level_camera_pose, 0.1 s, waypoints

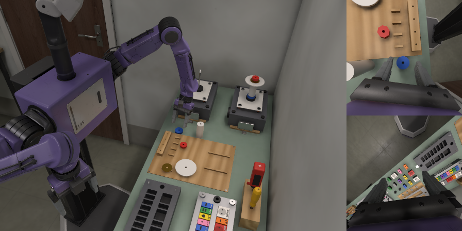R -263 719 454, 0 100 0, 71 0 71, 94. L 43 1034 1105, -22 91 -36, -86 0 51, 58. Base. Camera 1092, 1 66 75, 100 -1 0
R434680363500600500571500571094 L511759526478591464414500551058 B500500500

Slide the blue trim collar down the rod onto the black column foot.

R434680363500600500570500571094 L511768526478591464415500552058
